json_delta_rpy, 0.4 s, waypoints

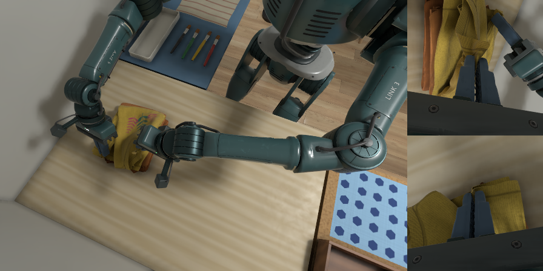R 691 -208 71, 37 24 -90, 23 -96 -16, 2. L 603 -100 148, 29 -64 -71, 30 -65 70, 4. Base. Camera 631 146 684, -29 -25 -93, -68 74 1

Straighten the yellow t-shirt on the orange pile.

{"right": {"position": {"x": -2.6, "y": 6.8, "z": -5.0}, "rotation": {"roll": 0.8, "pitch": 0.0, "yaw": 2.4}, "grip": 0.00}, "left": {"position": {"x": -0.2, "y": 0.1, "z": 0.3}}, "base": {"forward": -0.1, "left": -0.1, "turn_left": 0.0}}
